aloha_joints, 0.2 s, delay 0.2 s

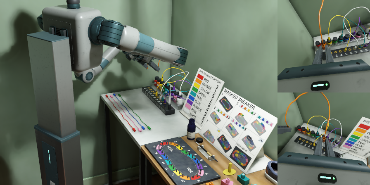R joints 65 20 -91 113 18 -102 101, 648 -65 1080, 72 -17 -67, -22 -97 1, 12. L joints 26 0 -4 94 21 -78 -26, 761 125 1030, 62 -36 -70, -53 -85 -4, 12. Torso joints 927. Base. Camera -1036 -1378 1813, 69 61 -39, 66 -75 -1
[0.456, 0.007, -0.068, 1.644, 0.360, -1.354, -0.445, 0.10, 1.143, 0.355, -1.595, 1.975, 0.318, -1.783, 1.754, 0.10, 0.927, 0.000, 0.000, 0.000]

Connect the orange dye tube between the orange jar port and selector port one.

[0.405, -0.003, -0.061, 1.366, 0.432, -1.027, -0.561, 0.00, 1.112, 0.315, -1.598, 1.905, 0.284, -1.786, 1.786, 0.00, 0.927, 0.000, 0.000, 0.000]
